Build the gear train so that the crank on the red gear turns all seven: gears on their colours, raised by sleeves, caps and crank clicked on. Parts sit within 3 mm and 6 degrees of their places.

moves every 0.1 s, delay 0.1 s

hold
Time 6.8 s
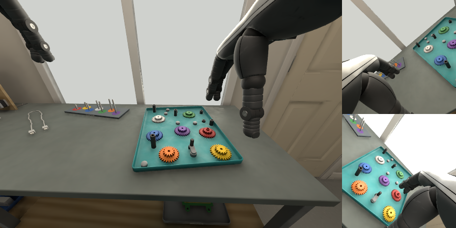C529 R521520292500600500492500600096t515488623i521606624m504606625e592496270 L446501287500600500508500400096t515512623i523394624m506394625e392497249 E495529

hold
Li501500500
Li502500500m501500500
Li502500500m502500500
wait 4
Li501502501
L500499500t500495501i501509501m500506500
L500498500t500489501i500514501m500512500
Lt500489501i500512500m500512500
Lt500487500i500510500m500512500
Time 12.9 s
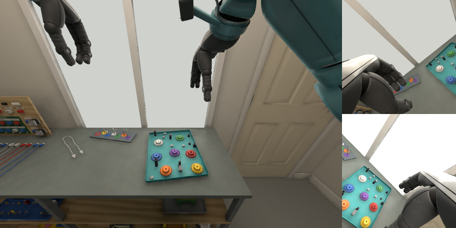C528 R519527326500600500494500600096t515488623i521606624m504606625e581519294 L445507322500600500507500400027t515474624i524432625m506432625e401509273 E495529

B504517458
B505520451
B505523444
L499500500 B506525438
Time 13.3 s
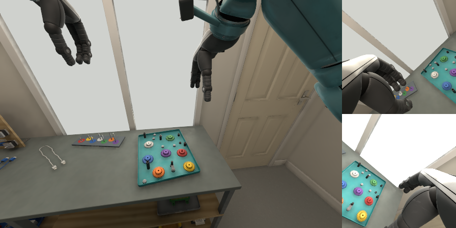C529 R520525327500600500495500600096t515488623i521606624m504606625e581517296 L445506325500600500505500400027t515474624i524432625m506432625e400508274 E495529

B507527432
B507528428
B508530425
B508531422
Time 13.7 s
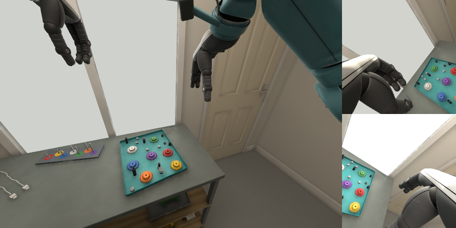C529 R527523326500600500497500600096t515488623i521606624m504606625e587515294 L452503325500600499504499400027t515474624i524432625m506432625e407505274 E495529

B508532419
B509533418
B509533418
B509532418
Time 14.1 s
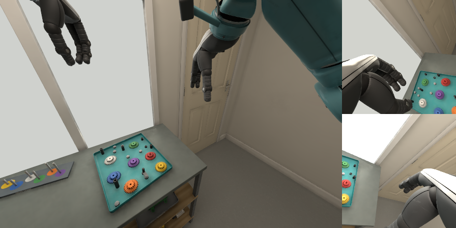C528 R525526329500600500497500600096t515488623i521606624m504606625e585519298 L450507328500600500504500400027t515474624i524432625m506432625e405509277 E495529

B508532420
B508531422
B508530425
B507528429
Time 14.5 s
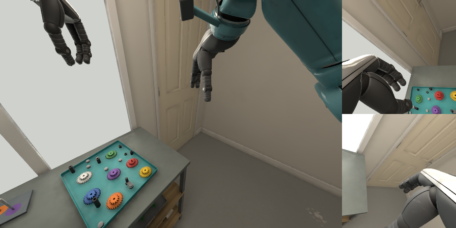C529 R522523326500600500495500600096t515488623i521606624m504606625e583516296 L447504323500600500505500400027t515474624i524432625m506432625e403506272 E495529

B506526434
B506524440
B506522446
B505520452
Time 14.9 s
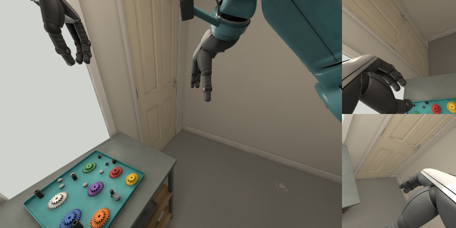C529 R524524332500600500493500600096t515488623i521606624m504606625e585516302 L449505328500600500507500400027t515474624i524432625m506432625e405507277 E495529

B503517459
B502513467
B502510475
B502507483
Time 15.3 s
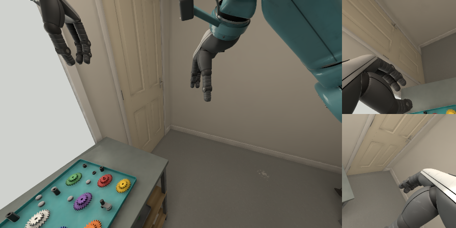C528 R523522328500600500495500600096t515488623i521606624m504606625e584515296 L448503327500600500505500400027t515474624i524432625m506432625e403505277 E496529

B501503491
hold
hold
hold
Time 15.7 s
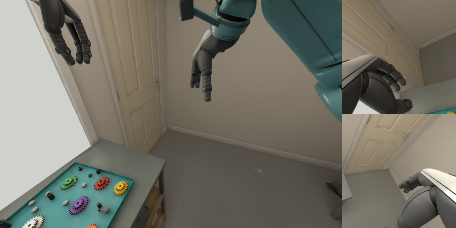C528 R522522329500600500494500600096t515488623i521606624m504606625e584515296 L447503326500600500506500400027t515474624i524432625m506432625e403505277 E496529

hold
hold
hold
hold
E508501
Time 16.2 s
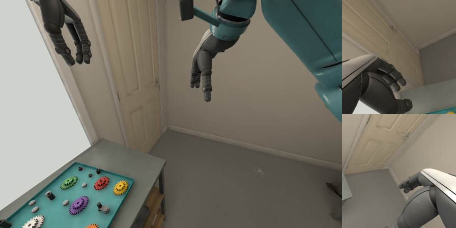C528 R522522329500600500495500600096t515488623i521606624m504606625e584515296 L447503326500600500506500400027t515474624i524432625m506432625e403505277 E495529

E529505
E559510
E592516
E620521
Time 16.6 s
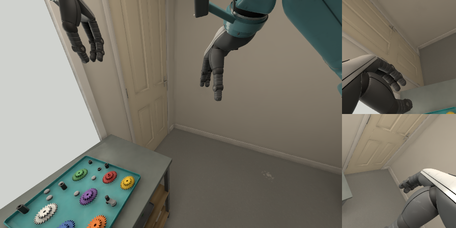C530 R526527325500600500499500600096t515488623i521606624m504606625e586519289 L451508326500600500501500400027t515474624i524432625m506432625e405510279 E501530

E641524
E651526
E651526
E641524
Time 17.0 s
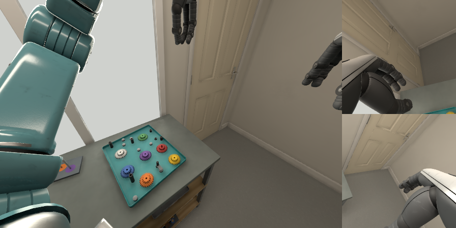C534 R573522299500600500549500587096t515488623i521606624m504606625e608514238 L508502336500600500452500413027t515474624i524432625m506432625e445505319 E534535

E621521
E592516
E557510
hold
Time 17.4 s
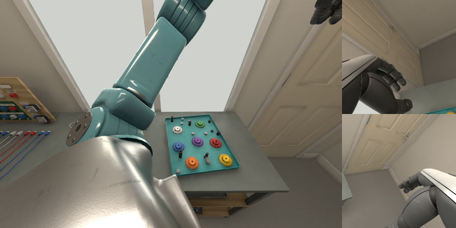C540 R601518249500600500589500545096t515488623i521606624m504606625e596510179 L569499316500600500411500455027t515474624i524432625m506432625e506501337 E566541

hold
hold
hold
hold
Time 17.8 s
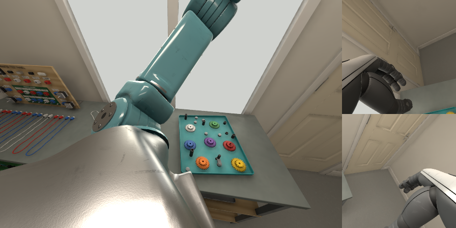C541 R605518235500600500595500532096t515488623i521606624m504606625e591510167 L582498307500600500405500467027t515474624i524432625m506432625e524501336 E571542

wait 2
L500501500
L501502500500501500500
L503505500499502500500
L504508500498503501500
L505511499498504501500e507512503
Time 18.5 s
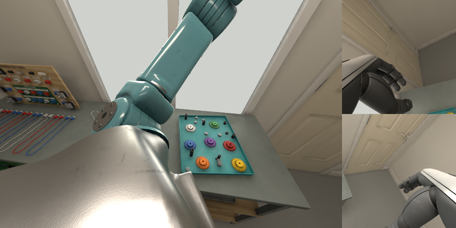C541 R605518235500600500595500532096t515488623i521606624m504606625e591510167 L583500306500600499405499469027t515474624i524432625m506432625e524502336 E571542

L506514499498505501500e510517504
L507517500497506501500e509520506
L507519500496507501500e508522507
L507522501495508501500e509525507
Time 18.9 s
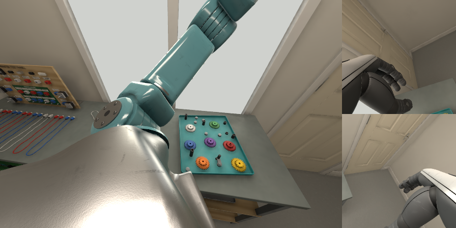C541 R605518235500600500595500532096t515488623i521606624m504606625e591510167 L586506306498600495403497477027t515474624i524432625m506432625e527508338 E571542

L508525501495508501500e509529507
L508527502494508501500e508531507
Re500500501 L507528503493508500500e506535507
L506529505493508500500e505537507
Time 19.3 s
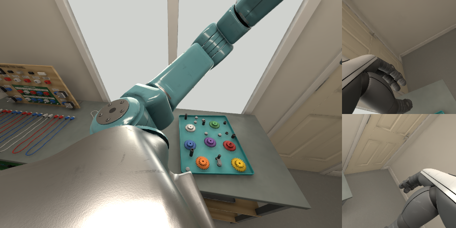C541 R605518235500600500595500532096t515488623i521606624m504606625e591510167 L589516306496599487401494489027t515474624i524432625m506432625e530520341 E571542

L505532507493508499500e501540508
L504534508492507499500e499543507
L502534510492505498500e496545506
L500536513492504498500e493546505
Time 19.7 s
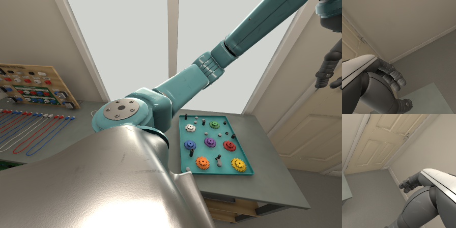C541 R605518235500600500595500532096t515488623i521606624m504606625e591510167 L591530309496597477400495500027t515474624i524432625m506432625e531537345 E571542

L498537516492503498500e489547504
L496538518493501497500e485547503
L493539519493500497500e481546501
L490540521494499497500e477544500
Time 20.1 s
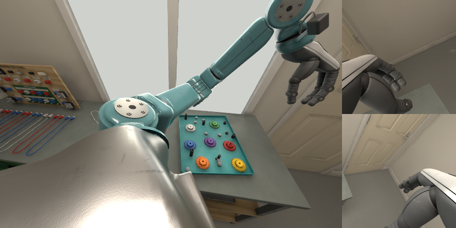C541 R605518235500600500595500532096t515488623i521606624m504606625e591510167 L590546315499594466400500504027t515474624i524432625m506432625e527556346 E571542

L487540523496497498500e473542499
L484540525497496498500e470540498
L481539526498495498500e467537497
L478539527499494499500e464534496
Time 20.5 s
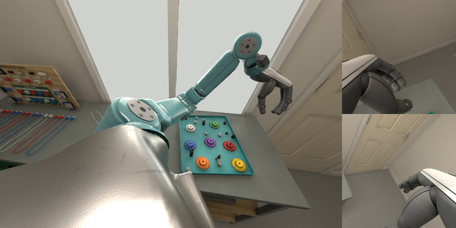C541 R605518235500600500595500532096t515488623i521606624m504606625e591510167 L584563325505592460400505499027t515474624i524432625m506432625e516575346 E571542

L475537527501493499500e462529496
L472536527503493500500e460525495
L470533526504493501500e460521494
L468530526505493501500e460517494
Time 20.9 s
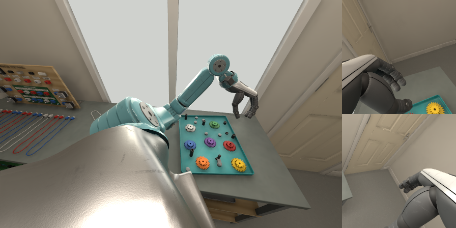C541 R605518235500600500595500532096t515488623i521606624m504606625e591510167 L573578337510592463401506489027t515474624i524432625m506432625e500588344 E571542

L466528524506493502500
L466525523507493503500
L466521522508494503500
L467517520509495503500e464502495
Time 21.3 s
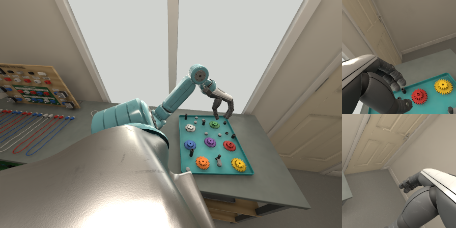C541 R605518235500600500595500532096t515488623i521606624m504606625e591510167 L559589347511595472402505479027t515474624i524432625m506432625e483594341 E571542

L468514518509496504500e465498496
L470512516508496505500e469496496
L472509514508496504500e472496496
L474507513508497504500e475496496
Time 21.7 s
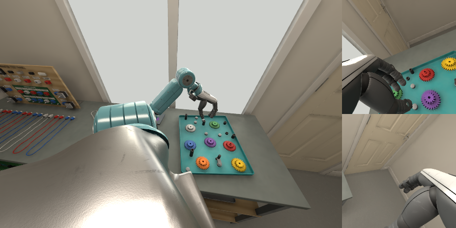C541 R605518235500600500595500532096t515488623i521606624m504606625e591510167 L545595355507599485404503474027t515474624i524432625m506432625e468594338 E571542

L477505511507498504500e478495497
L480503509506499504500e482494497
L483502507506499503500e485495497
L487502506505499503500e487495498
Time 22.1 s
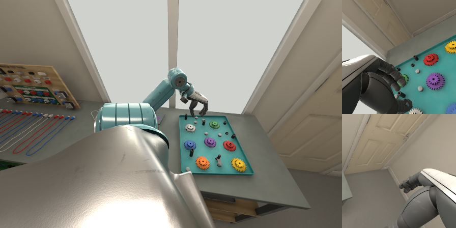C541 R605518235500600500595500532096t515488623i521606624m504606625e591510167 L536597360503600495404501471027t515474624i524432625m506432625e459592337 E571542

L490501505503499502500e491496499
L493500504502500501500e494497500
L496500501501500501500
L499500500
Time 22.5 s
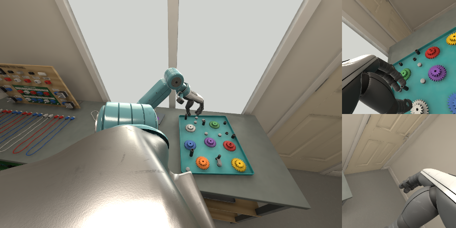C541 R605518235500600500595500532096t515488623i521606624m504606625e591510167 L532598362500600500404500471027t515474624i524432625m506432625e454591336 E571542

hold
hold
L502495500
L505490500500499500500
L516494501500496500500
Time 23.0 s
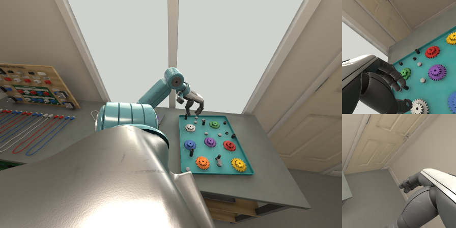C541 R605518235500600500595500532096t515488623i521606624m504606625e591510167 L532597362500600500404500470027t515474624i524432625m506432625e454590337 E571542

L528503501500493500500
L540516502500489500500
L548526502500487500500
L551533502500485499500e535507505
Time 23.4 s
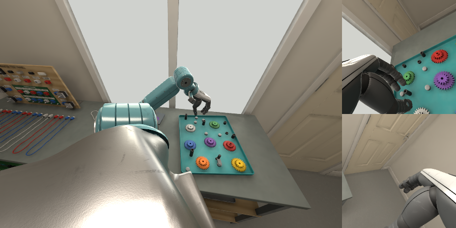C541 R605518235500600500595500532096t515488623i521606624m504606625e591510167 L543598362499600500408499461027t515474624i524432625m506432625e460587342 E571542

L552535502501484499500e542514498
L553535501501484499500e547518492
L553535502500484499500
L552536501500485499500
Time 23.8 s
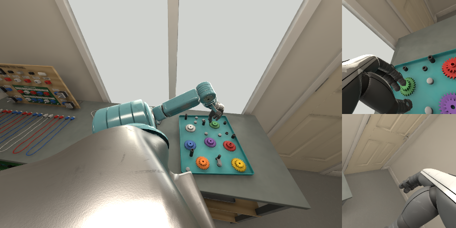C541 R605518235500600500595500532096t515488623i521606624m504606625e591510167 L564612364499600500419499442027t515474624i524432625m506432625e478591343 E571542

L551537501501486499500
L545536500501488499500
L536534500500491499500
L522528500500494499500
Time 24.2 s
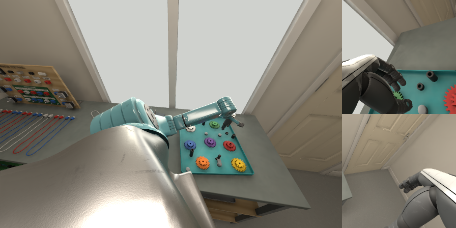C541 R605518235500600500595500532096t515488623i521606624m504606625e591510167 L585627365499600500432500426027t515474624i524432625m506432625e498597335 E571542

L510520499
L503511499
hold
L500501500500500500500
